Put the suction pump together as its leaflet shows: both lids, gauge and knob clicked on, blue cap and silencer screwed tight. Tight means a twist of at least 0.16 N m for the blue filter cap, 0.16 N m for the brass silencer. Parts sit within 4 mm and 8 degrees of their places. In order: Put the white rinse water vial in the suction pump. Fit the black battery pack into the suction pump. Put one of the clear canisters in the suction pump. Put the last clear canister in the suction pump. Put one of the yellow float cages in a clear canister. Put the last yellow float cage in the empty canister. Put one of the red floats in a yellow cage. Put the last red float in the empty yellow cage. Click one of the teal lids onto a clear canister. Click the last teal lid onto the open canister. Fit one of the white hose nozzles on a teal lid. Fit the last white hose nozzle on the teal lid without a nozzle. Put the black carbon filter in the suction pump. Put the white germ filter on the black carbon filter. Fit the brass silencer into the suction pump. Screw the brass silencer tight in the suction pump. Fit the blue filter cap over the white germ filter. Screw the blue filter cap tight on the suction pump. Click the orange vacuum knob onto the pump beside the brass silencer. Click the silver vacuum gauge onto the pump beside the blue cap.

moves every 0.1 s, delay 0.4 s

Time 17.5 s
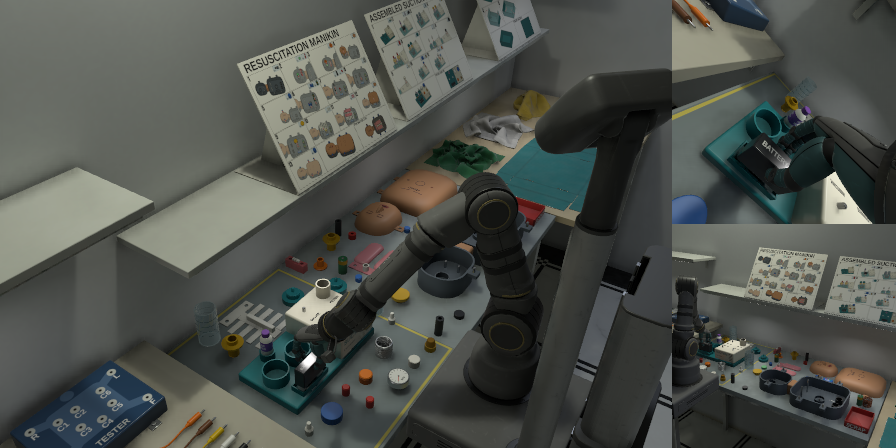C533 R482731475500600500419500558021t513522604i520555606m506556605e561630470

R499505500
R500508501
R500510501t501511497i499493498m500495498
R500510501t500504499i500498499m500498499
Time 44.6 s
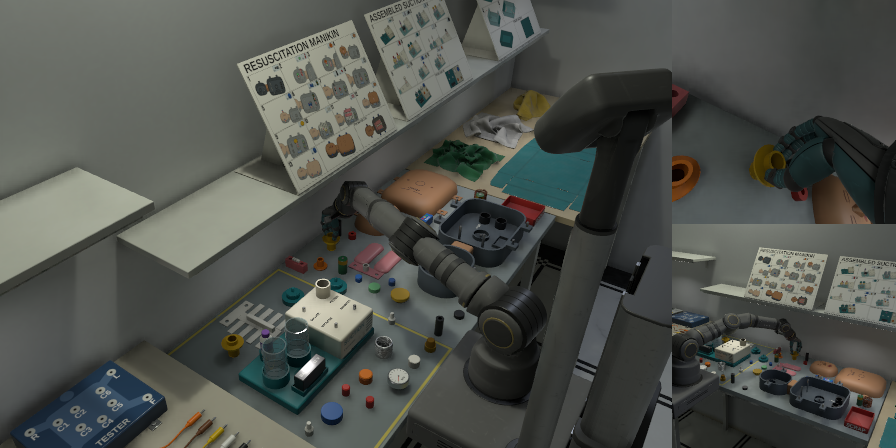C533 R493739607500600501451499587020t513522604i520555605m505554605e538680514

R501494499
R503488497500499500500
R513479489500494500500
R524474479500489500500e501451480
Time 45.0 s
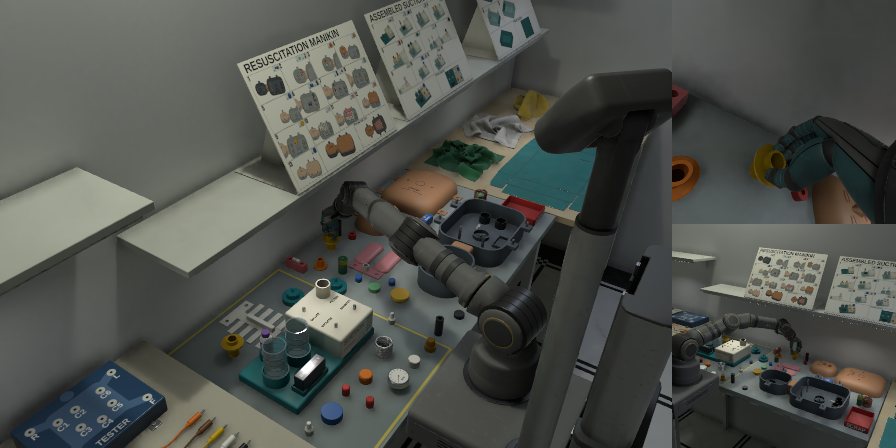C533 R493739607500600501451499587019t513522604i521554605m506554605e538680514

R533470465500486500500
R536469453499484500500
R532470442499484500500
R524470435499485499500
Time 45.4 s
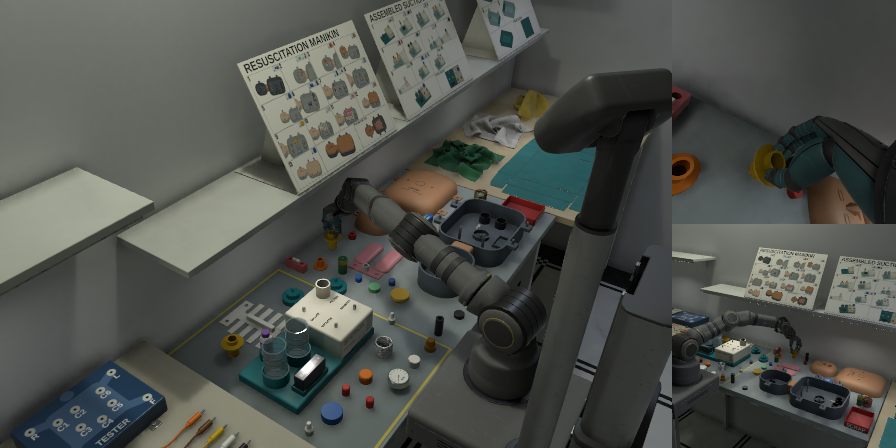C533 R496734604500600501447499585019t513522604i521554605m506554605e538673511

R514471431499486499500
R505470430499487499500t502514496
R497471430499488500500
R491472431499489500500
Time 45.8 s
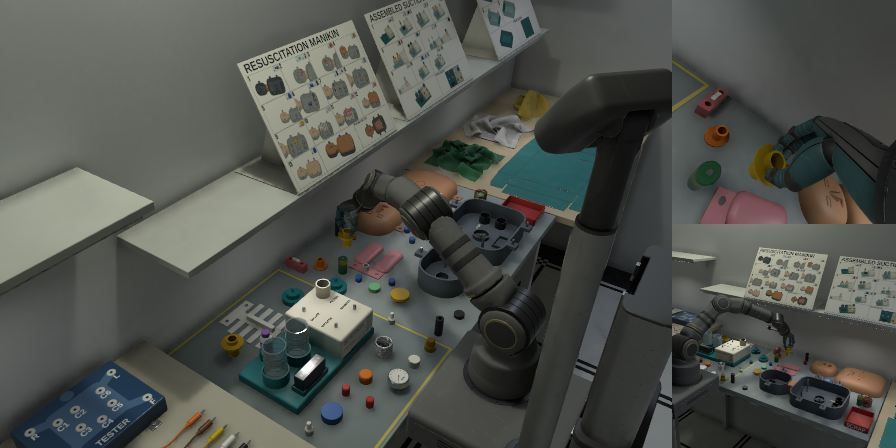C533 R506725589499600501434498575019t512522604i521554605m506554605e544651499

R485473431499490500500
R481474432499490499500
R478475432499490499500
R476476433499490499500
